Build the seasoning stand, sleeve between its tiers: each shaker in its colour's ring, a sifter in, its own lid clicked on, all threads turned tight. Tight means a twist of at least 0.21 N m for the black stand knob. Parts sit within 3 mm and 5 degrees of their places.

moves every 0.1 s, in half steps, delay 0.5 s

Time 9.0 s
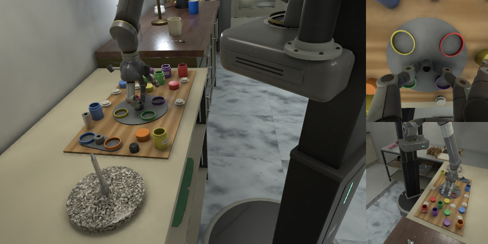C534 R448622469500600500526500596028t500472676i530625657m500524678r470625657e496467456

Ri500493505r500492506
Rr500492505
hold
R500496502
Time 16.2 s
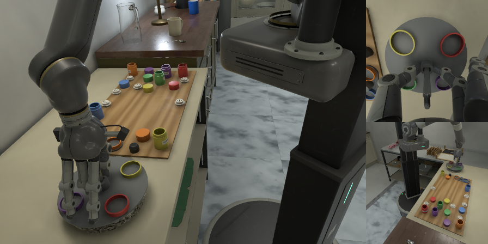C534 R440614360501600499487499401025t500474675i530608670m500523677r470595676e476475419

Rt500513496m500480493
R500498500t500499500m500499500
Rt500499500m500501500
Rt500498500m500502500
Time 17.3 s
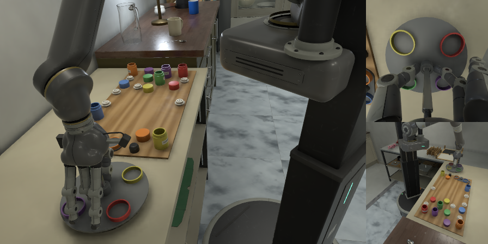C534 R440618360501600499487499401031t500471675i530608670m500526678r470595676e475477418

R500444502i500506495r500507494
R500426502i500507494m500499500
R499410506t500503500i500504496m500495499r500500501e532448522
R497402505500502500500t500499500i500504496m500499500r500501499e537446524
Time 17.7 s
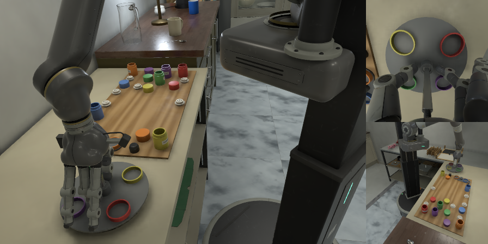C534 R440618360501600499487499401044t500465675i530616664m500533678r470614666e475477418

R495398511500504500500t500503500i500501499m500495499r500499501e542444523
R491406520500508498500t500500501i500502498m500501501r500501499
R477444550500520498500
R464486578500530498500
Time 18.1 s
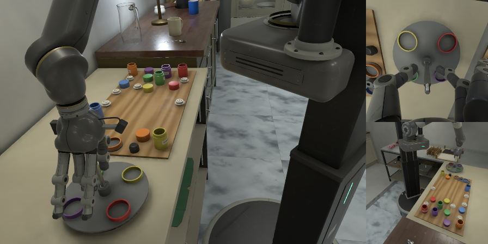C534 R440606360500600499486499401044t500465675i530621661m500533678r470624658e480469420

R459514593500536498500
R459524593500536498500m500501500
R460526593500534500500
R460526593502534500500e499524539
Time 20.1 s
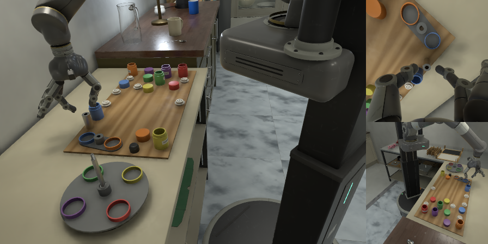C534 R405604441501600499407500464042t500466676i530625657m500532678r470624657e486481452

hold
hold
hold
R500500498
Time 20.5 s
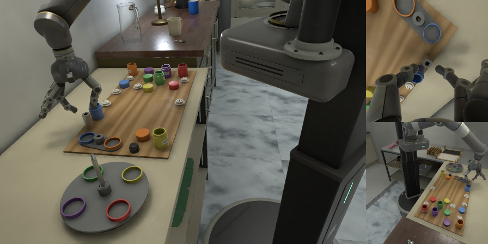C534 R404606443501600500406501467042t500466676i530625657m500532678r470624657e485482452

hold
hold
hold
R500518500
R500536500
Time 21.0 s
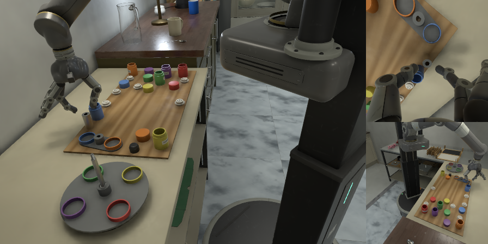C534 R404606443500600500406500466042t500466676i530625657m500532678r470624657e485482452

R500540500
R500534502500500502500t500505500m500495500
R500526500t500508500m500492500
R500520500t500508498i500497502m500489497r500498502
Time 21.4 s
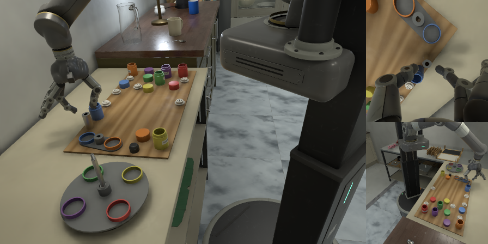C534 R404608443501600500406501466042t500466676i530625657m500532678r470624657e485483452

R500510500t500503500i500500501m500497500r500501500
Rt500503500m500498500
Rt500510497i500498502m500486495r500497503
Rt500503500i500501500m500498500r500499500
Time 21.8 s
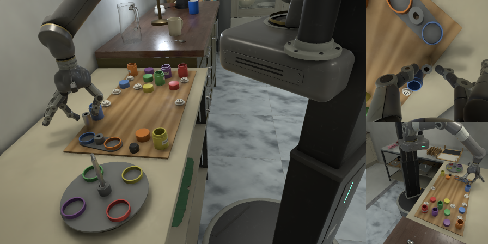C534 R404615443500600500406500466037t500469676i530625657m500529678r470624657e483487452

Rt500506498i500499501m500492498r500500499
Rt500515495i500494505m500479492r500498501
Rt500521492i500493506m500469486r500496503
R500490498t500518493i500492506m500473488r500495504
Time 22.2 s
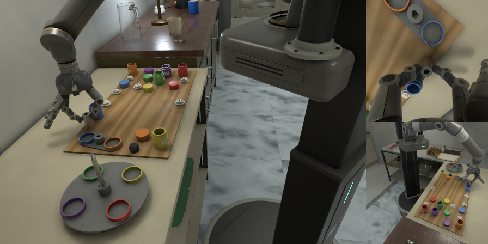C534 R404617443500600500406500466025t500474676i530624657m500523678r470624658e483489452

R503478495i500492506m500475489r500496503
R508462483t500515495i500492506m500477491r500497502
R514450470t500514495i500492505m500479492r500498501
R523442448t500513495i500492505m500480492r500499500
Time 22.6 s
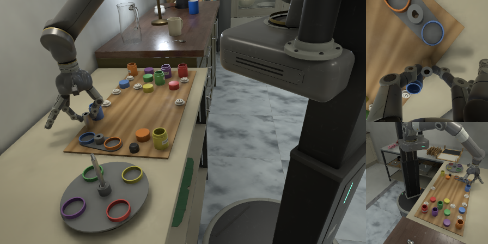C534 R404617443500600500406500466020t500477675i530620661m500520677r470617664e483489452

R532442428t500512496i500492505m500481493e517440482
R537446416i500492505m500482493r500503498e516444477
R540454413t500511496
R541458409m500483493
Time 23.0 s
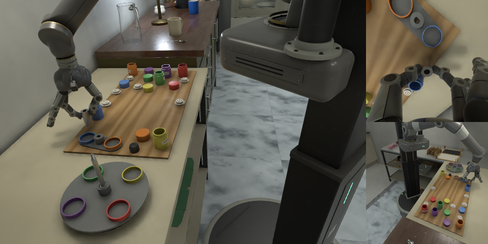C534 R405611440500600500406500466019t500477675i530611668m500520677r470608670e484485451

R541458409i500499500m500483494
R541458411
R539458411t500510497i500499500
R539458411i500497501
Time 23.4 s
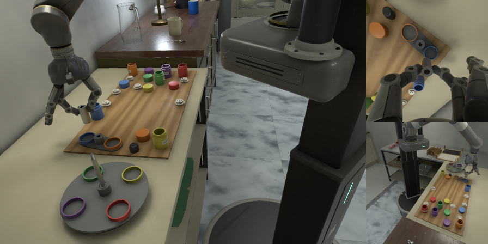C534 R413598422499600500406499467020t500477675i530600674m500520677r470603673e488469445

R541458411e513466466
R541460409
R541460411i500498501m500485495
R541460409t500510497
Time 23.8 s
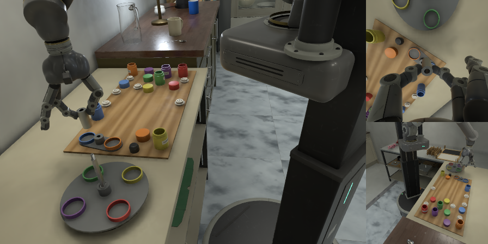C534 R422589402499600500406499466020t500477675i530598675m500521678r470604673e491458436

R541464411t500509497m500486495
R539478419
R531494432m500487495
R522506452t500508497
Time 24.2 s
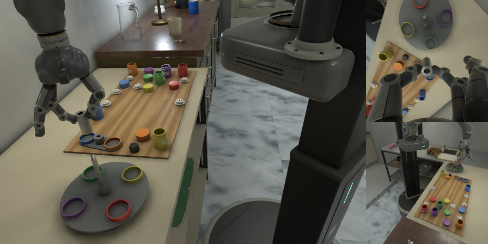C534 R431580382499600500406499466020t500477676i530596676m500520678r470604673e494450428

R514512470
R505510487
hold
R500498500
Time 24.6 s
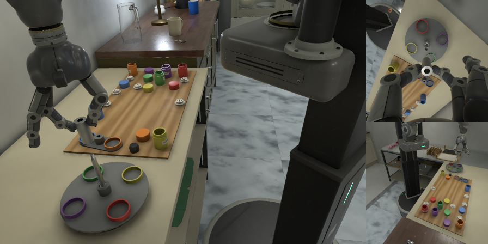C534 R439575364500600500406500466020t500477676i530594677m500521678r470604673e496446418

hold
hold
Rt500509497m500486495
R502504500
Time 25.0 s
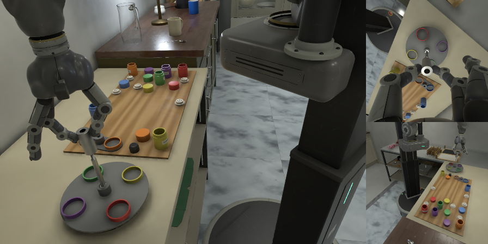C534 R440577360500600500406500467020t500477676i530594677m500521678r470604673e495447416

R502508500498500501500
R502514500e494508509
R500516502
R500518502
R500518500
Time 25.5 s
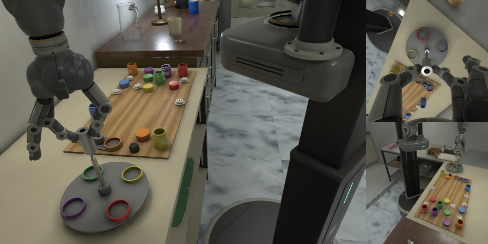C534 R440577360500600500406500466020t500477676i530594677m500520678r470604673e495447416

R502520500
R500518500
R500512500
R500506500
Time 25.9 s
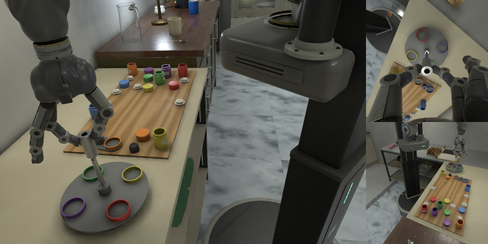C534 R440580360499600499406499466020t500477676i530594677m500520678r470604673e493449417

hold
hold
R500520500
R500544500
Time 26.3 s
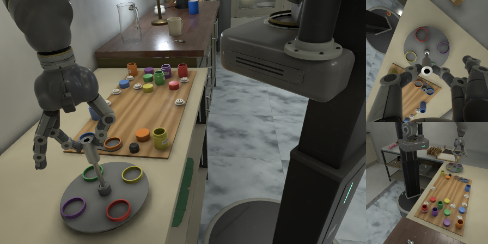C534 R440584360500600499406499466020t500477676i530594677m500520678r470604673e491451416

R500562500
R500570500
R502562500
R502548500
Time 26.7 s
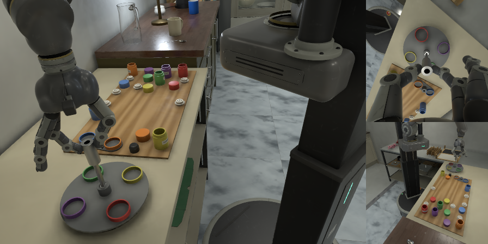C534 R440585360499600499406499466020t500477676i530594677m500520678r470604673e490452416

R502532500
R500520500
R500508500
hold
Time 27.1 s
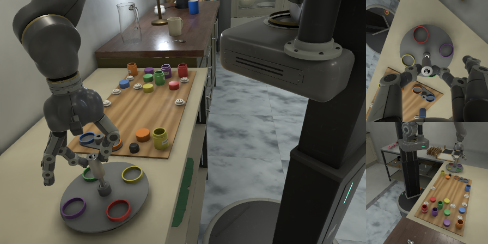C534 R440599360500600499406500466020t500477676i530594677m500520678r470604673e484460413

Rt500511496m500485494
Rm500484494
Rt500508497m500488496r500503498
Rt500503499m500496499r500501499
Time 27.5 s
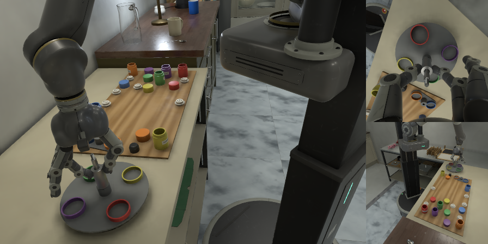C534 R440605360499600499406499466020t500476676i530594677m500520677r470604673e482462412

Rt500499500m500501500r500501500
Rt500498500m500502500
R500500500t500497500m500503500r500502499
Rt500496500m500504500
Rt500493500i500515492m500507500r500510493
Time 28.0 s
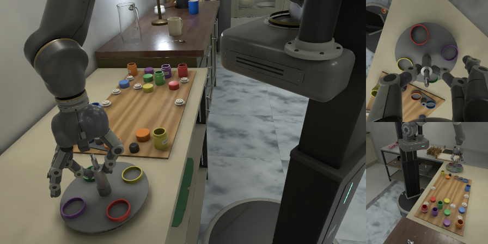C534 R440605360499600499406499466020t500476675i530594677m500520677r470604673e482462412

R502500500t500495500i500517491m500507501r500510493
Ri500517490r500509493e499502504
R502494500i500516489r500510492
R500478500i500513490r500510492
